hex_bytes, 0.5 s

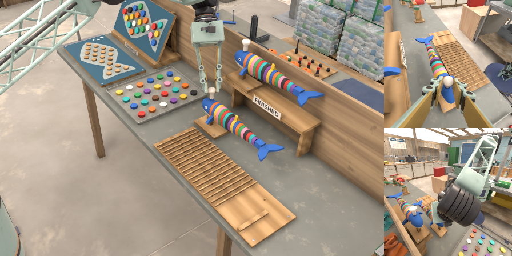R 75 849 1283, 8 78 -63, -100 3 -9, 28. Base. Camera 1027, 0 63 77, 100 0 0

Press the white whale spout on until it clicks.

77E80789A800800800FFF800800800
